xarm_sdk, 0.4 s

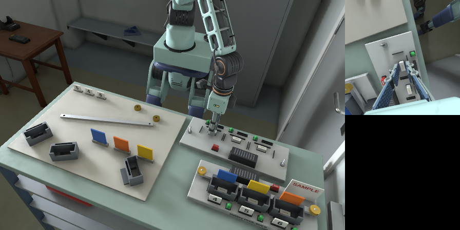R 400 255 927, 0 0 -100, -100 9 0, 23. Base. Camera 1070 284 1616, -69 -20 -70, -32 95 5
arm.set_servo_cartesian([399.6, 255.1, 926.6, -179.9, -0.1, -95.1])
arm.set_gripper_position(141)
base.move(0.0, 0.0, 0.0)

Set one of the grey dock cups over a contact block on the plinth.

arm.set_servo_cartesian([412.6, 245.0, 976.0, -180.1, 0.0, -96.6])
base.move(0.0, -0.1, 0.0)
